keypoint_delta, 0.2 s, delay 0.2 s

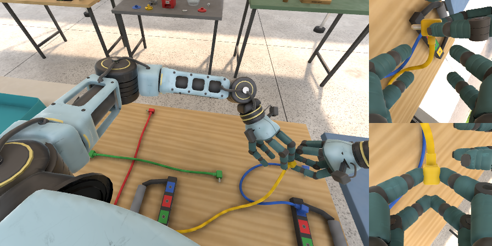R 324 449 214, -50 81 30, -53 -56 63, 10, tips 19 -12 129, 19 14 131, -19 4 129, -19 -4 129. L 257 430 206, 52 63 -58, 41 -78 -48, 41, tips 18 29 131, 19 -29 131, -19 -29 131, -19 29 131. Base. Camera 588, 0 79 62, 100 0 0

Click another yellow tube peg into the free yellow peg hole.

R505505445513508493535526491t499536474i500449446m500456448r500544448 L446468536491552540460524524t500500500i500500500m500500500r500500500 B500500500
